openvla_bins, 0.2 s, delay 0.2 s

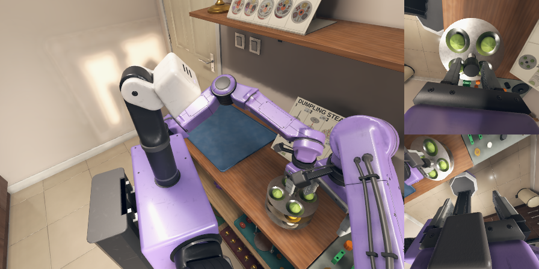R 278 165 478, 10 75 66, 32 60 -73, 94. L 330 181 755, 10 75 65, 85 -41 35, 46. Base. Camera 863, -10 -75 -66

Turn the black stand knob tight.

128 128 128 128 128 128 255 128 128 128 129 128 128 17 128 128 128
